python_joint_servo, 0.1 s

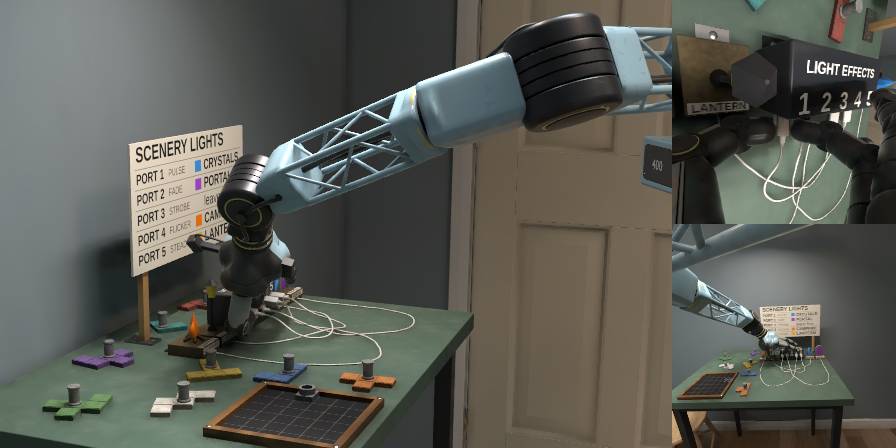R joints -41 87 -67 84 -133 -48 -87, 811 -120 37, -1 -60 -80, -39 -73 56, 13, tips 0 -20 157, 30 95 176, 0 16 159, -30 95 177. Torso joints 585. Camera 851 1382 465, -11 -98 -18, -99 11 1
arm.servo_j([-0.713, 1.524, -1.169, 1.463, -2.330, -0.840, -1.523])
arm.gripper.move(0.013)
arm.move_thumb(0.000, -0.020, 0.157)
arm.move_index(0.030, 0.095, 0.176)
arm.move_middle(0.000, 0.016, 0.159)
arm.move_ring(-0.030, 0.095, 0.177)
torso.move(0.585)

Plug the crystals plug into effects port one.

arm.servo_j([-0.775, 1.491, -1.181, 1.545, -2.321, -0.784, -1.540])
arm.gripper.move(0.037)
arm.move_thumb(0.000, -0.032, 0.158)
arm.move_index(0.030, 0.112, 0.166)
arm.move_middle(0.000, 0.030, 0.160)
arm.move_ring(-0.030, 0.114, 0.166)
